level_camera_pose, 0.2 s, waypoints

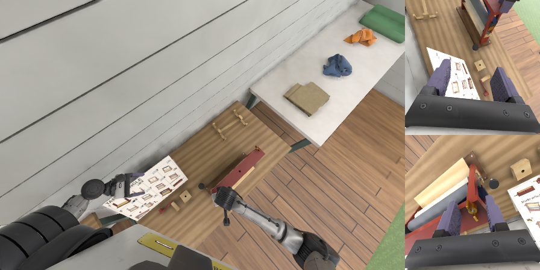R 94 810 -26, 0 100 0, -96 0 -29, 44. L -279 692 31, 81 57 14, 17 0 -98, 70. Base. Camera 1102, 0 93 36, 100 0 0
R523703244500600500404500471044 L430673258581557514517500402070 B500500500

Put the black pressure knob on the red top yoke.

R523701244
